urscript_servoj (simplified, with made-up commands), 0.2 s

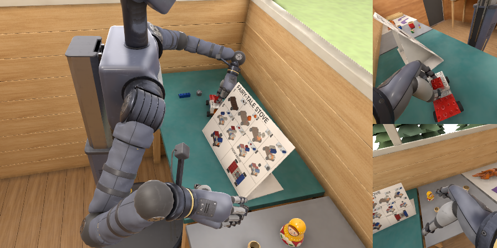R joints -29 38 88 130 -78 99 -142, 259 -441 1143, 30 64 -71, 90 -43 0, 96, tips 15 -12 123, 21 106 124, 4 106 125, -13 107 122, -28 104 102. L joints 45 56 -56 81 109 -92 -70, 417 309 876, -38 3 -92, 9 100 0, 15, tips 16 -26 124, 16 -67 125, 6 -45 63, -10 -43 56, -22 -42 51. Torso joints 732. Base. Camera 113 -822 1723, 10 74 -67, 99 -9 5
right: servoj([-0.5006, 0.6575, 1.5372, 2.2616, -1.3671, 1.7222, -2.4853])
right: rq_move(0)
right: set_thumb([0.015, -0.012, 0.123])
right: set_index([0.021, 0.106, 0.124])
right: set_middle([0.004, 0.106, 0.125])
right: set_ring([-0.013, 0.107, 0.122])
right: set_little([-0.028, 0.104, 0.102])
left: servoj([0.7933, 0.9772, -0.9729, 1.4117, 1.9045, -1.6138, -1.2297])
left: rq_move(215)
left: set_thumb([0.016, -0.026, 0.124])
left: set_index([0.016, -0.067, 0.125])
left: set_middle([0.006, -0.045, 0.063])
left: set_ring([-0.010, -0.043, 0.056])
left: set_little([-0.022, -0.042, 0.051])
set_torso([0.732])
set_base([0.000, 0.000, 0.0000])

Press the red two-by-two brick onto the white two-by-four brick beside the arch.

left: servoj([0.7803, 0.9845, -0.9646, 1.4131, 1.9102, -1.5855, -1.2064])
left: rq_move(254)
left: set_thumb([0.017, -0.041, 0.120])
left: set_index([0.017, -0.053, 0.122])
left: set_middle([0.006, -0.044, 0.063])
left: set_ring([-0.010, -0.043, 0.055])
left: set_little([-0.021, -0.042, 0.051])
set_base([0.000, 0.000, -0.0005])
